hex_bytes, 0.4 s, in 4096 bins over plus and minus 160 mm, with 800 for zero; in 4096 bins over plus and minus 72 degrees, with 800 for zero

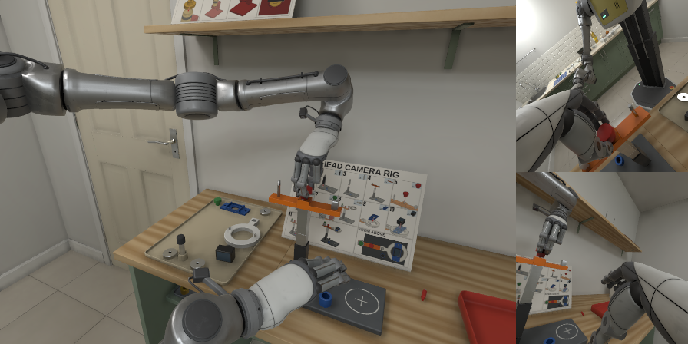R 92 400 416, 49 66 57, 76 -64 10, 104, tips 9 -10 133, 25 112 135, 6 113 135, -11 113 131. L 118 313 646, 0 100 -1, 56 1 83, 28, tips 15 -28 134, 27 -73 137, 7 -72 136, -11 -46 60. Base. Camera 624, 0 38 92, 100 1 0

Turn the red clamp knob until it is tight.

8167FF80580080080000080080080080080080080080080080080080082B8028077FF7FA37BA777F48467F88047A87FA8007AA8048007FF8108038007FF
